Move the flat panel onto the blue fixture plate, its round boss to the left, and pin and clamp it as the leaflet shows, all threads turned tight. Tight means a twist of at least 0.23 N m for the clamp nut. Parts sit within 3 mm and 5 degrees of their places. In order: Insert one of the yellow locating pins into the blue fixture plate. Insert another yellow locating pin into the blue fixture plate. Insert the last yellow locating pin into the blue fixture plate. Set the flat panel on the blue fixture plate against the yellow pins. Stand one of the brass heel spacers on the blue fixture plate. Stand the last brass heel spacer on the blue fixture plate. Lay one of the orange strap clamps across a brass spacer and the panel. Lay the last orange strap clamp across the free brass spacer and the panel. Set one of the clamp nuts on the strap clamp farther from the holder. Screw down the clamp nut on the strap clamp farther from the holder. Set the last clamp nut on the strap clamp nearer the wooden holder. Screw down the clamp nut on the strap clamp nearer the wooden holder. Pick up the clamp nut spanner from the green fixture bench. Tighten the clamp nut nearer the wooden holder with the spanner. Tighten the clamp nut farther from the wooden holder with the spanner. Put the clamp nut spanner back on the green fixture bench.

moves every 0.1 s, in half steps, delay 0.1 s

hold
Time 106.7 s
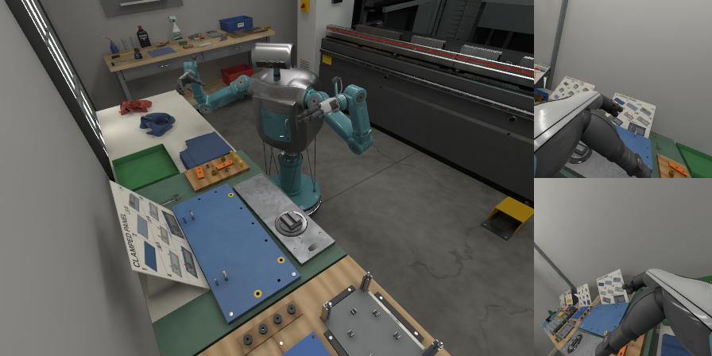C541 R406627581564523427425500434096t515488623i524605624m506606625e396685659 L533628496411543517530526592096t515512623i521394624m504394625e604683523

hold
Ri501500500
Ri502500500m501500500
Rm502500500
Rm502500500
hold
Ri501500500
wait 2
Lm500502500
Li498500500m500519499
Li496500500m500544485
Li495500500m501555462
Lm502540457
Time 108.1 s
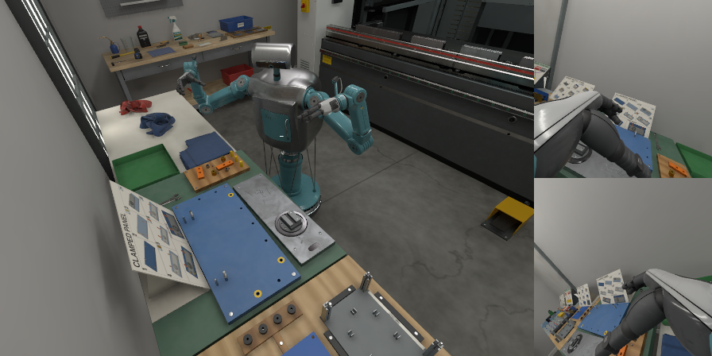C541 R406627581564523427425500434096t515488623i524605624m506606625e396685659 L533628496411543517530526592085t515512623i518395624m504428617e604683523

Li498500500m502517469
Lm501504487
Lm500501493
hold
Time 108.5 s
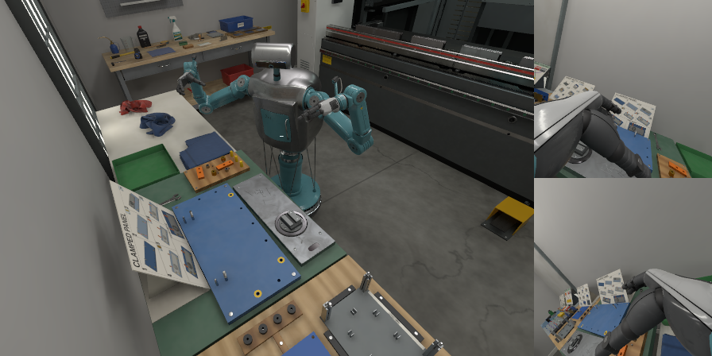C541 R406627581564523427425500434096t515488623i524605624m506606625e396685659 L533628496411543517530526592072t515512623i516395624m506456578e604683523

R500496500 L500496500m500500497
R502486501e502482515 L502486501e506486506
R502472504e505464526 L502472504e508472510
R503460507499500502500e509452528 L504460505e511458513
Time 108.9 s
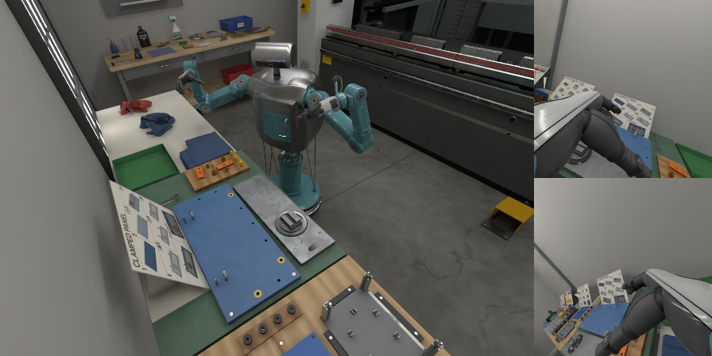C541 R406624581564523427425500434096t515488623i524605624m506606625e396683660 L533626496411543517530526592072t515512623i516395624m506456575e605682523

R501454503e508444526 L501454503500500500500e513450513
R500444500e505434524 L500446500e514440511
R500442500e502434520 L500442500e514438508
R500450500e504442516 L502448501e511444509
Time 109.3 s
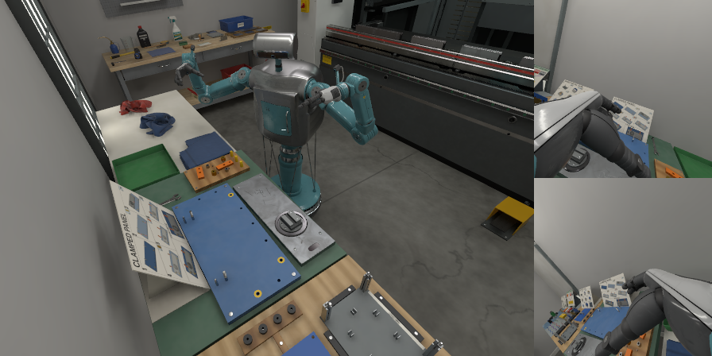C541 R406614582564523427425499434096t515488623i524605624m506606625e398671666 L533615496411543517530526592072t515512623i516395624m506456574e608671526

R500456500e506450513 L500456500e508452510
R500458500e507452511 L498458499e508454510
R500456500e507452511 L500456500e508452510
R498456499e507452511 L500456500e508454510
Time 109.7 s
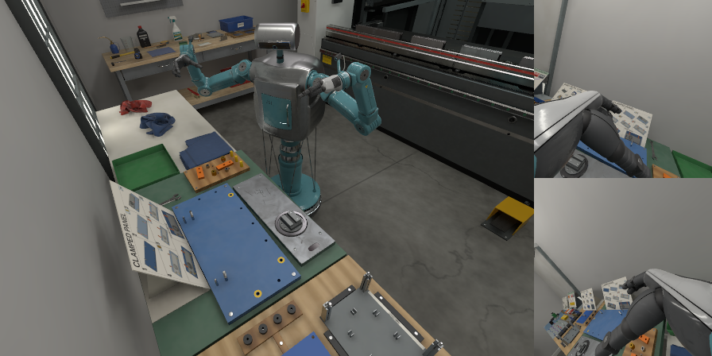C541 R406604582564523427425499434096t515488623i524605624m506606625e399659669 L533605496411543517530526592072t515512623i516395624m506456574e610659527

R498458499e506452510 L501458498e507454509
R498460499e507454509 L499460497e507456509
R499458497e507452509 L498458499e507454509
R501454498e507448509 L498454499e507450509
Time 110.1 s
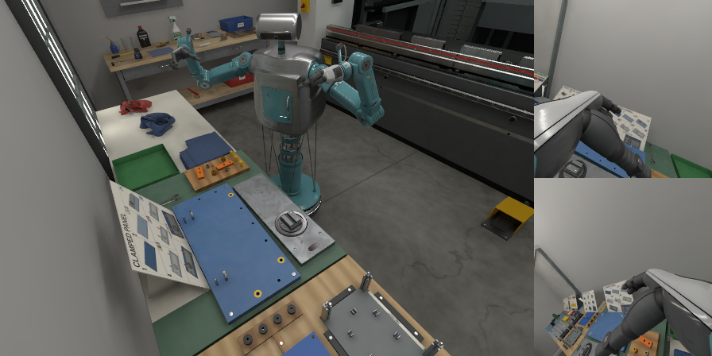C541 R406595582564523427425499434096t515488623i524605624m506606625e400649670 L533596496411543517530526592072t515512623i516395624m506456574e611649529

R500456500e506450510 L500456500e507450509
R498458499e506450510 L499458497e508452507
R497462498e506454510 L499462497e505456508
R498470499e507460511 L499470497e502466508
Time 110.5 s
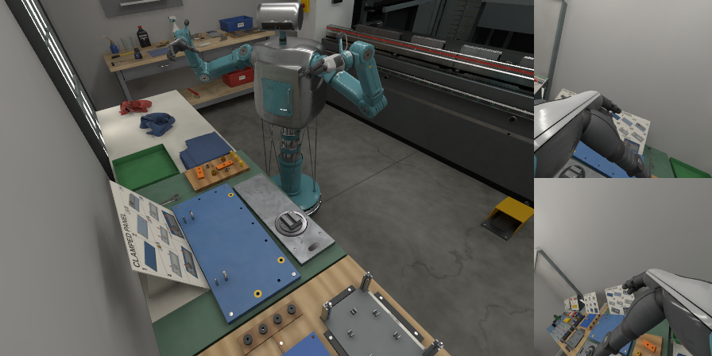C541 R406586582564523427425499434096t515488623i524605624m506606625e401638672 L533587496411543517530526592072t515512623i516395624m506456574e613638531

R499484497501500498500e507474511 L498484499e500478507
hold
hold
hold
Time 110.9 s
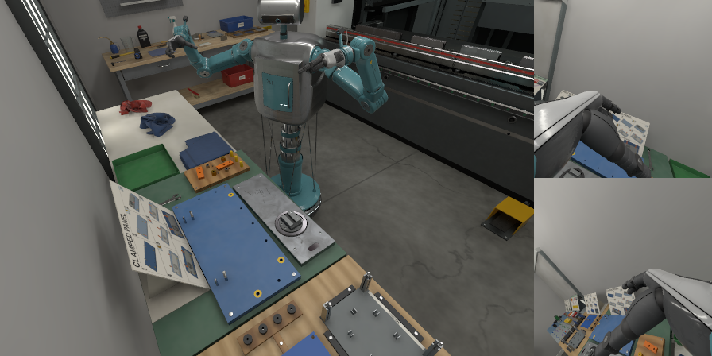C541 R406583581565523427425500434096t515488623i524605624m506606625e402633674 L533584496411543517530526592072t515512623i516395624m506456574e613634532

hold
hold
hold
B501502500
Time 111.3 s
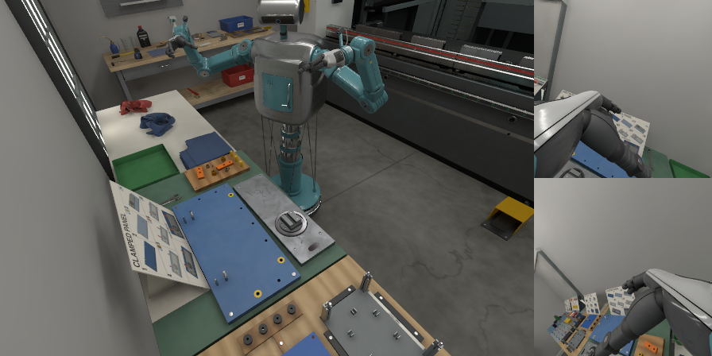C541 R406583581564523427425500434096t515488623i524605624m506606625e402633674 L533584496411543517530526592072t515512623i516395624m506456574e613634532

B503506499
B505512497
B507518496
B510523495
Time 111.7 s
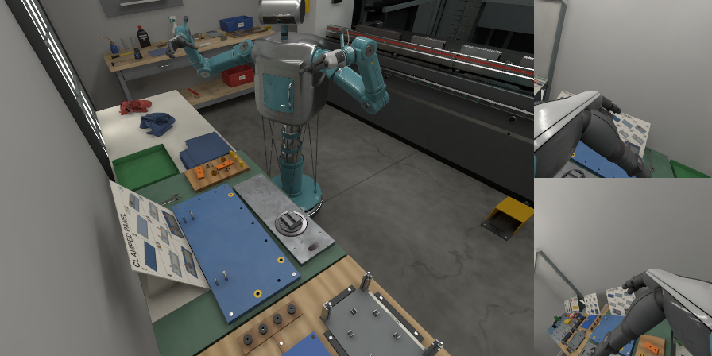C541 R408583578564522426425500434096t515488623i524605624m506606625e405633671 L534584491411543518531526591072t515512623i516395624m506456574e615634527

B513528494
B515533492
B516537491
B518541491
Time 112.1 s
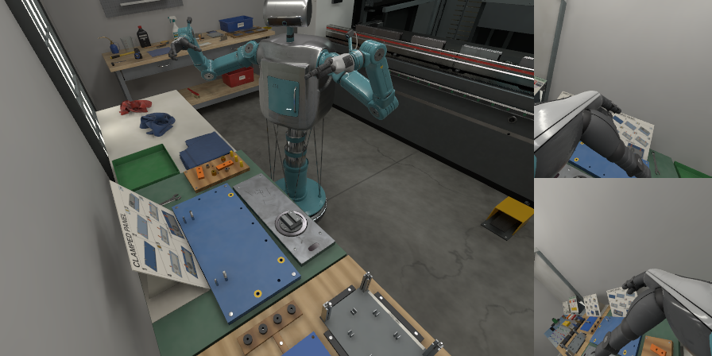C541 R413583569562523425423500436096t515488623i524605624m506606625e411633663 L538584480412543519532526591072t515512623i516395624m506456574e618634516

B520546490
B522550489
B524553488
B525556487
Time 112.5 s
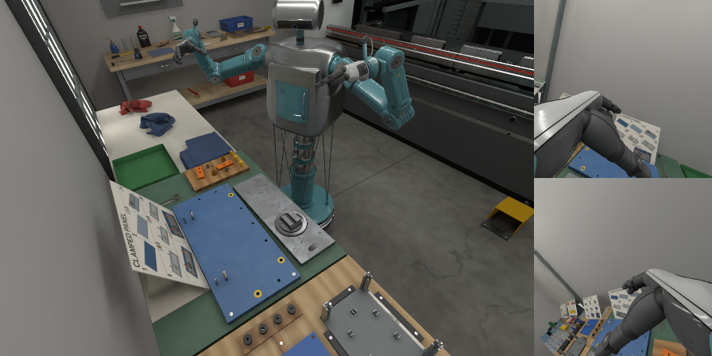C541 R422583553560523423421500438096t515488623i524605624m506606625e423633648 L544584460412543522535526590072t515512623i516395624m506456574e625634495

B526558487
R500500500 B527561486
B528563486
B529564485
